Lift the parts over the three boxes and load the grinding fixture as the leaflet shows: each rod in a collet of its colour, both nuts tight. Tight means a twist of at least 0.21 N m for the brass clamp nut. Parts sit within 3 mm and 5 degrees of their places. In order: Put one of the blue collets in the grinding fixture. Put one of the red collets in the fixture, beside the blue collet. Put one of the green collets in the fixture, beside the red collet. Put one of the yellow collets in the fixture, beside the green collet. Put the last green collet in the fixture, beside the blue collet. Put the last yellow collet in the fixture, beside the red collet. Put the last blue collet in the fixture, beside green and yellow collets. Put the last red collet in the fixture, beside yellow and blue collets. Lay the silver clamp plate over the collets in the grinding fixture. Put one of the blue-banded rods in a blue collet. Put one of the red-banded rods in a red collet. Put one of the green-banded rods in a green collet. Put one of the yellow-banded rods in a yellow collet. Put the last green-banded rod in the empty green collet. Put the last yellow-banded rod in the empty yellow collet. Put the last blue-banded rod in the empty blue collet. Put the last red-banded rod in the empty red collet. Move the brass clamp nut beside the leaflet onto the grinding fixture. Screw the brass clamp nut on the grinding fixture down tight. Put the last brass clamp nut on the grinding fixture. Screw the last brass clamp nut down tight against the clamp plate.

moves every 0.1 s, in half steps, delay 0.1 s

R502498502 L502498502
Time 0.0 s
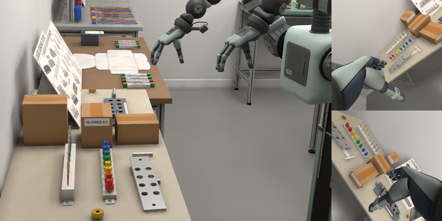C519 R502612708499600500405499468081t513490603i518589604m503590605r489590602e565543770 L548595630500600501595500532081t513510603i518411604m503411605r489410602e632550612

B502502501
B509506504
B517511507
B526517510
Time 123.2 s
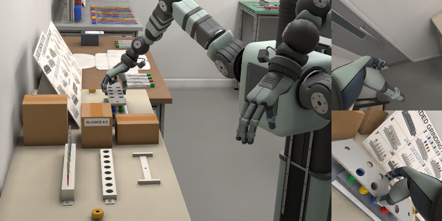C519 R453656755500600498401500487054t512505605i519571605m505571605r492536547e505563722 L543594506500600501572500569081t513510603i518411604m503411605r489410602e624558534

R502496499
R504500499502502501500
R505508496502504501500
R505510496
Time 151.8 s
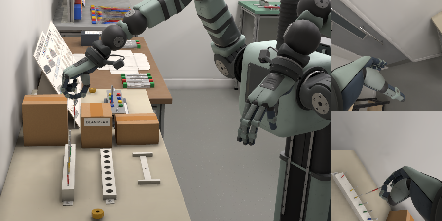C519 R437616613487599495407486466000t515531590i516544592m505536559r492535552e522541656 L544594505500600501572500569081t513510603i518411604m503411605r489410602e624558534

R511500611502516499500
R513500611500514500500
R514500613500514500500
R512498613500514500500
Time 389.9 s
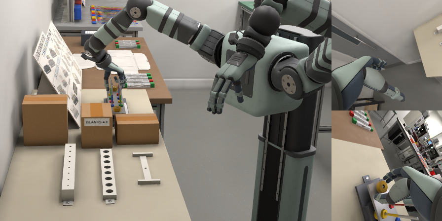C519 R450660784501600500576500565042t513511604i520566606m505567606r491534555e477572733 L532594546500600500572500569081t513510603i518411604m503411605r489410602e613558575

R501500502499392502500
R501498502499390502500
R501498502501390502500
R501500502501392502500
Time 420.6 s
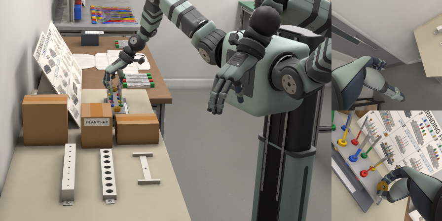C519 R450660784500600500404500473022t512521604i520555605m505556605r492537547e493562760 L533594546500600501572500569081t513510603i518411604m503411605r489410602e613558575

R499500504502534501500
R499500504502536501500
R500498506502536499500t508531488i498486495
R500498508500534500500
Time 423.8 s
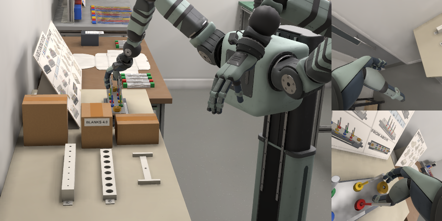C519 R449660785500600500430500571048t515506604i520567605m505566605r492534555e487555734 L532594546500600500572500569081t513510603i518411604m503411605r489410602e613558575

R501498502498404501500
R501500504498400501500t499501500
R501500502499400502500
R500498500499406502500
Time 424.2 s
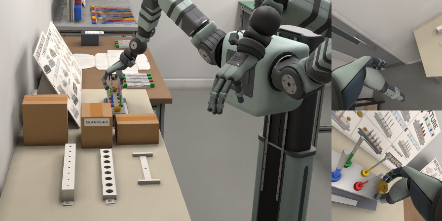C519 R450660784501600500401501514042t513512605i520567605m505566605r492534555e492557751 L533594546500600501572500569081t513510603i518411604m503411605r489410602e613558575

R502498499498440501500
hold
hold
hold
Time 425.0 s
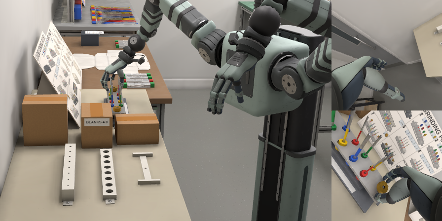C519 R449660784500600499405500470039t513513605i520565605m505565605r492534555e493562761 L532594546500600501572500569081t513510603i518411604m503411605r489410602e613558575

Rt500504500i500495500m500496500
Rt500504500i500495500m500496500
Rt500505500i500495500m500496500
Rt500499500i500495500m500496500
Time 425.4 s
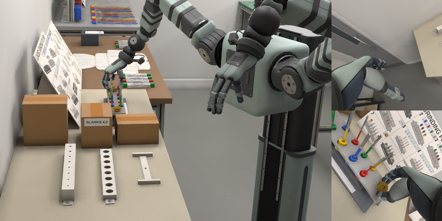C519 R449660785500600499405500470028t513518605i520559605m505560605r492534555e493562761 L532594546500600501572500569081t513510603i518411604m503411605r489410602e613558575

Ri500495500m500496500
Ri499500500m500496501
Rm500498500
Rt500507499i499497499m500500499
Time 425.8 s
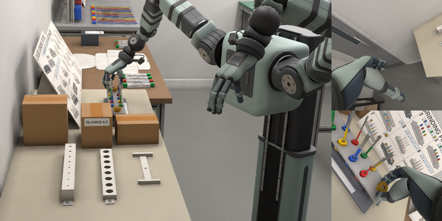C519 R449660784500600499405500470026t513517605i521555606m505556605r492534555e493562761 L532594546500600501572500569081t513510603i518411604m503411605r489410602e613558575

Rt501511498i499494499m500498498r500500498
Rt500507499i500495499m500498499
Rt500507499m500497499r500500498
Rt500508499i499495499r500500498
Rm500496499r500500498
Rt501508498r500500498
Ri499494498m500497499r500500498
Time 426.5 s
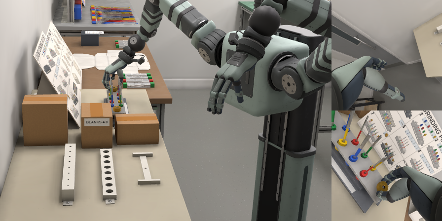C519 R449660784500600499405500470024t512519605i520556606m505556605r492534551e493562761 L532594546500600501572500569081t513510603i518411604m503411605r489410602e613558575

Rr500500498
Rt501509498r500500498
Rt501511498i500493499m500496499r500501498
Rt502519495i499490497m500492497
Rt502523493i498487496m499490496r500501499
Rt502523493r500501499
Rt502525492i498486495m499489496
Rt503525492r500501499
R502498499501502502500t503526491
R502498499501512502500
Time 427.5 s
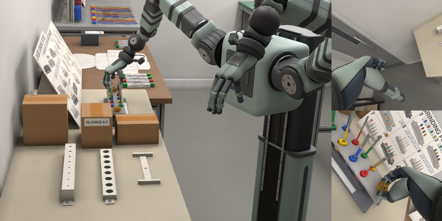C519 R449660784500600499405500470022t512520604i520554605m504555605r492536548e493562761 L532594546500600501572500569081t513510603i518411604m503411605r489410602e613558575

R502498499500526500500t503527490i497486495
R500498500502532499500t504527490i497485495m500488495
R501498502502534499500t506530488i497484494m500487494
R501498502500534500500t508531488m500486494
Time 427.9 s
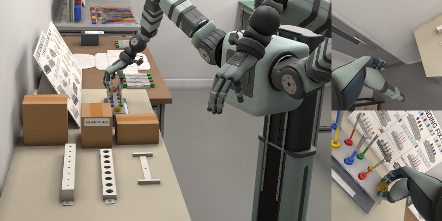C519 R449660784500600500401500485021t509520604i520554605m504555605r492536547e493560758 L533594546500600501572500569081t513510603i518411604m503411605r489410602e613558575

R501498504500534500500
R501498504500534500500t511531488
R501498504502534499500t513531488
R502498501500534500500
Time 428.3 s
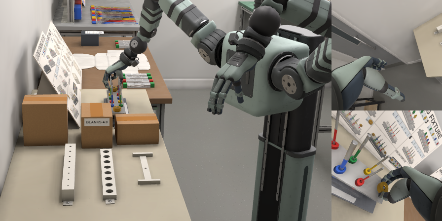C519 R449660784500600500400500509021t506521604i521553605m505555605r492536547e492557753 L532594546500600501572500569081t513510603i518411604m503411605r489410602e613558575

R502498499500534500500t515531487i497484494
R502498499500534500500
R502498499500534500500
R501498498500534500500t518531487i495483493
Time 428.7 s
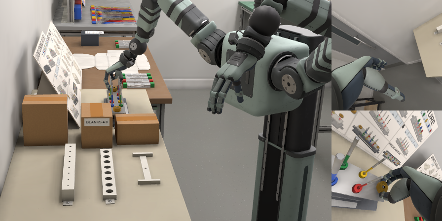C519 R449660785500600500405500533019t505522603i522553605m505554605r492536547e491555747 L532594546500600500572500569081t513510603i518411604m503411605r489410602e613558575

R501498498502536499500
R501498498502536499500t520530487i495482493
R502498499500534500500
R502498501500534500500
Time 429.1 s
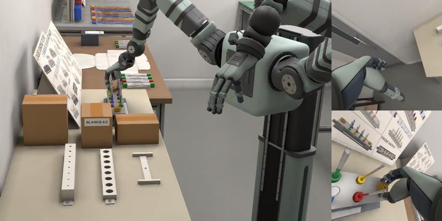C519 R449660784499600500416499554020t508521604i522553605m505555605r492536547e489555739 L532594546500600501572500569081t513510603i518411604m503411605r489410602e613558575

R502498501500534500500t518532486m500484493
R502498501500522500500
R505498505501510498500t504526489m500483492
R513498502t491511496i497489496m499485494
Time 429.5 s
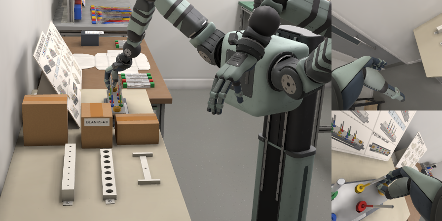C519 R448660784499600500428499570006t525532601i521547604m505555605r492536547e487555734 L532594546500600501572500569081t513510603i518411604m503411605r489410602e613558575

Ri497489496
Rt494509497
Rt493500501i498495498m500494497r500499502
Rt492483505i501508500m501506499r500498505
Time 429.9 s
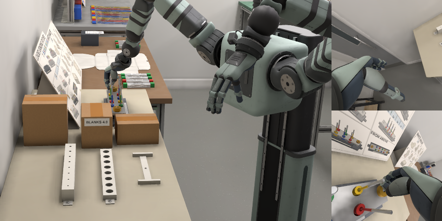C519 R447660785499600501430499571000t525543598i520547604m505551605r492536547e487555733 L532594546500600500572500569081t513510603i518411604m503411605r489410602e613558575

Rt490471506i500517501m501514500r500499506
Rt489467507i501517501m500515501r500499505
Rt487463506i499512501r500499504
Rt486468502m500504500
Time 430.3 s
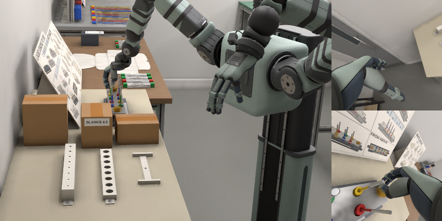C519 R448659784499600500430499571017t524531601i520561605m506562605r492535553e487555733 L532594546500600501572500569081t513510603i518411604m503411605r489410602e613558575

Rt492489500
Rt499503500
Rt501509500
R502496499t502508500
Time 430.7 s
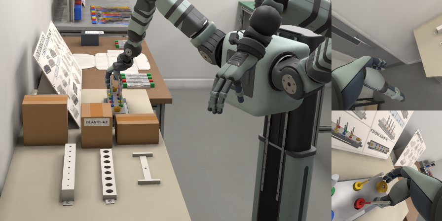C519 R450660785500600501430500571048t510505604i519565606m506566605r492534555e487555733 L533594546500600501572500569081t513510603i518411604m503411605r489410602e613558575

R502478499
R502456499
R504436499498500501500
R504426499498498501500
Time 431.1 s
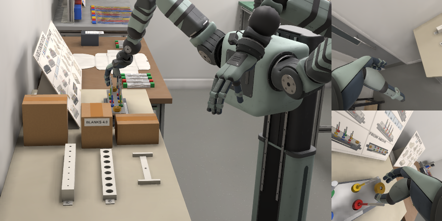C519 R449656785500600501430499571041t512512604i519566606m506566605r492534555e489552732 L532594546500600501572500569081t513510603i518411604m503411605r489410602e613558575

R507430496500490500500
R509436495500482500500
R511442495500474500500
R513444494500468500500e539472499
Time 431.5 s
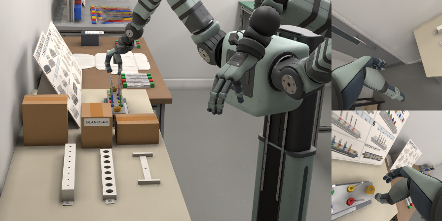C519 R450641784500600500425499566041t512513604i519566606m506566605r492534555e499543729 L533594546500600501572500569081t513510603i518411604m503411605r489410602e613558575

R514440492500464500500e528480488
R516438491498464501500e522486481
R514440492498468501500e516490485
R513446494500470500500e514492490
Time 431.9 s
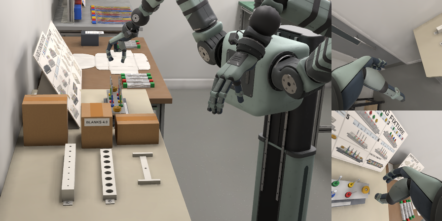C519 R453629782499600500411499546041t512513604i519566606m506566605r492534555e506539727 L533594546500600501572500569081t513510603i518411604m503411605r489410602e613558575

R511458495500476500500e510494493
R510470497500484500500e507496496
Re504498499
R502494501498498501500
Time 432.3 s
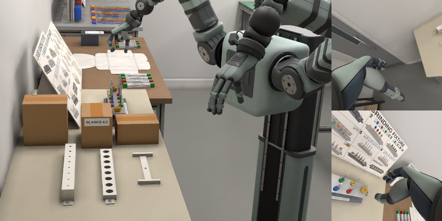C519 R455619781499600501404499530041t512513604i519566606m506566605r492534555e508537726 L533594546500600501572500569081t513510603i518411604m503411605r489410602e613558575

hold
hold
hold
hold
hold
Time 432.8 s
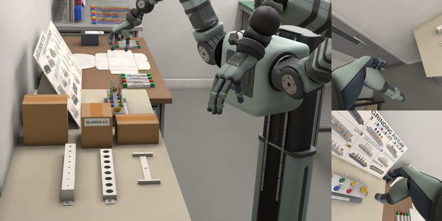C519 R456619781499600500404499529041t512513604i519566606m506566605r492534555e509537726 L533594546500600501572500569081t513510603i518411604m503411605r489410602e613558575

R501502502
hold
hold
hold
hold
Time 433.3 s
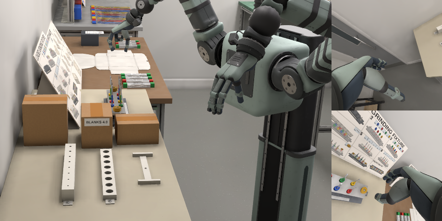C519 R455619781499600500404499529041t512513604i519566606m506566605r492534555e509537726 L532594546500600501572500569081t513510603i518411604m503411605r489410602e613558575

hold
hold
hold
hold
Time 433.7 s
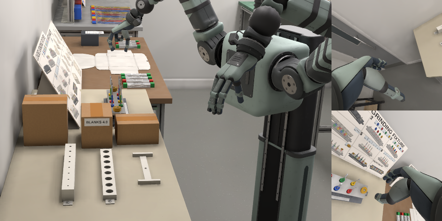C519 R455619781499600500404499529041t512513604i519566606m506566605r492534555e509537726 L533594546500600501572500569081t513510603i518411604m503411605r489410602e613558575

hold
hold
hold
hold
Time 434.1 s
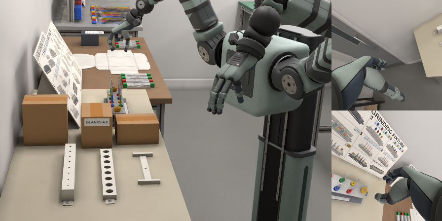C519 R455619781499600500404499529041t512513604i519566606m506566605r492534555e509537726 L533594546500600501572500569081t513510603i518411604m503411605r489410602e613558575

done
